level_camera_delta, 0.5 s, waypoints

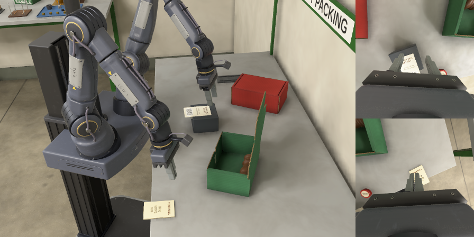R -65 825 897, 16 99 -5, -33 1 -94, 2. L 96 825 1347, 16 98 -6, -34 0 -94, 59. Base. Camera 986, -3 56 83, 100 6 0

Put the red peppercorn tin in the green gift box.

R500500500500500500504 L447517464500452500523 B500500500
